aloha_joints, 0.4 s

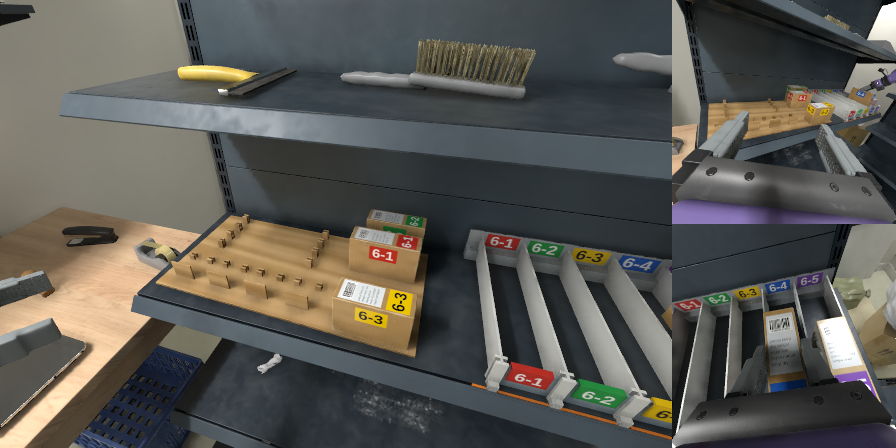R joints 99 116 104 116 60 80 -5, 424 -589 1052, 68 -21 -70, -29 -96 0, 47. L joints 106 126 88 127 144 59 -83, 393 367 1102, 67 -74 -9, -74 -67 0, 94. Torso joints 666. Base. Head 0 34. Camera 139 0 1400, 82 0 -57, 0 -100 0
[1.845, 2.203, 1.534, 2.221, 2.519, 1.026, -1.448, 1.00, 1.725, 2.019, 1.813, 2.022, 1.039, 1.398, -0.083, 0.50, 0.666, 0.000, 0.000, 0.000, 0.001, 0.602]

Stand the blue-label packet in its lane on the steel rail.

[1.845, 2.203, 1.534, 2.221, 2.519, 1.027, -1.449, 1.00, 1.739, 2.072, 1.672, 2.070, 1.027, 1.256, -0.019, 0.47, 0.666, 0.000, 0.000, 0.000, 0.000, 0.601]
